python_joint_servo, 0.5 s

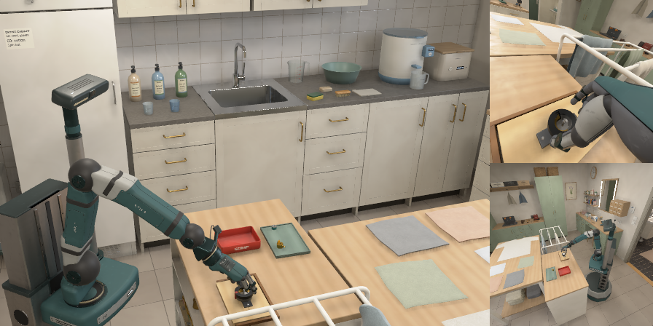R joints -13 4 121 11 36, 559 153 63, 12 39 -91, 97 -25 2, 46, tips 15 5 125, 15 88 125, 6 44 74. Torso joints 476. Base. Camera 1115 -1051 1104, -38 82 -42, 91 42 0
arm.servo_j([-0.235, 0.065, 2.109, 0.200, 0.629])
arm.gripper.move(0.046)
arm.move_thumb(0.015, 0.005, 0.125)
arm.move_index(0.015, 0.088, 0.125)
arm.move_middle(0.006, 0.044, 0.074)
torso.move(0.476)
base.move(0.000, 0.000, 0.000)

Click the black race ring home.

arm.servo_j([-0.235, 0.070, 2.091, 0.234, 0.610])
arm.gripper.move(0.037)
arm.move_thumb(0.015, 0.013, 0.125)
arm.move_index(0.015, 0.078, 0.125)
